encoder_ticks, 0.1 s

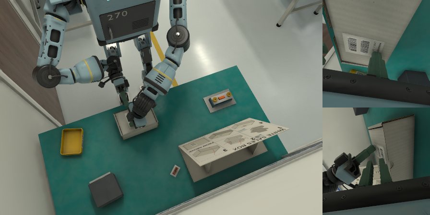R joints 75 35 -119 124 -22 -94 23, 418 -138 114, 94 2 -34, -34 -1 -94, 15. L joints 88 -12 -104 42 -77 57 141, 520 -145 93, 2 -34 -94, 100 2 1, 0. Torso joints 506. Base. Camera 906 -181 1242, -34 16 -93, 36 93 3
2897,2448,694,3462,1795,983,2308,15,3055,1906,863,2522,1171,2698,3655,0,506,0,0,2048

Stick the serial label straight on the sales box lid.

2888,2449,686,3485,1781,955,2305,15,3080,1942,849,2627,1155,2682,3729,0,506,0,0,2048
